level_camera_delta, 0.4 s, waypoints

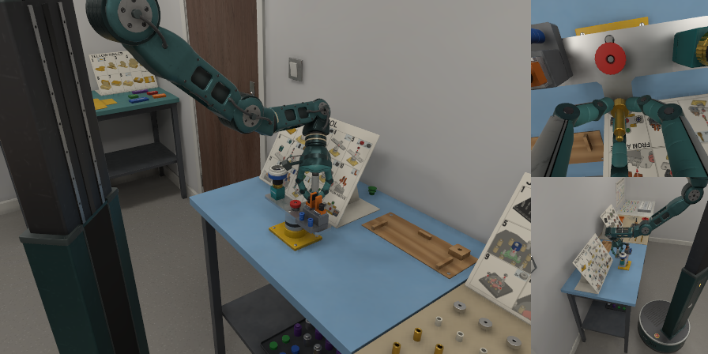R 132 572 1041, 1 100 -1, 8 0 100, 19, tips 0 -17 152, 16 9 152, -16 9 152. Base. Camera 1529, -1 44 90, 100 2 0

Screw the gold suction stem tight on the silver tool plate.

R501501502500512500486t500510496i488493494m513492493 B500500501
